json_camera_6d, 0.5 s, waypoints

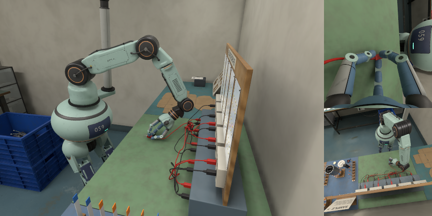R -57 150 997, -73 68 6, -57 -64 51, 13, tips 0 -15 146, 10 6 146, -14 10 147. Base. Camera 556, -1 -92 -40
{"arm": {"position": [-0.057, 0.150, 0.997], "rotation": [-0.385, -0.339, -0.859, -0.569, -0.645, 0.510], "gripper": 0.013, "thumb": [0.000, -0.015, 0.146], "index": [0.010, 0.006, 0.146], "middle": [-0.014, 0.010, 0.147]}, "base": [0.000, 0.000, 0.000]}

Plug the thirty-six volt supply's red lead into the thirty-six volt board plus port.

{"arm": {"position": [-0.057, 0.149, 0.997], "rotation": [-0.384, -0.337, -0.860, -0.569, -0.647, 0.508], "gripper": 0.000, "thumb": [0.000, -0.009, 0.144], "index": [0.004, 0.002, 0.143], "middle": [-0.007, 0.004, 0.142]}, "base": [0.000, 0.000, 0.000]}
